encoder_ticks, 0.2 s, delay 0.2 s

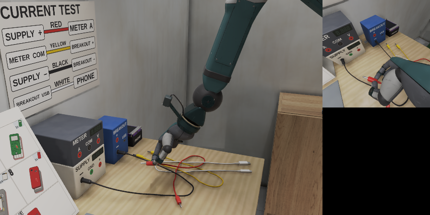R joints -17 43 120 -15 90, 562 191 902, 22 70 -68, 54 -67 -51, 1, tips 18 34 106, 19 56 108, 7 45 62. Torso joints 714. Base. Camera 256 855 1330, 37 -87 -33, -92 -39 0
1852,2535,3411,1883,3070,1,18,34,106,19,56,108,7,45,62,714,0,0,2048

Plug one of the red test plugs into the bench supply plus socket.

1869,2625,3230,2043,3319,0,20,52,95,23,39,96,7,45,62,714,0,0,2048
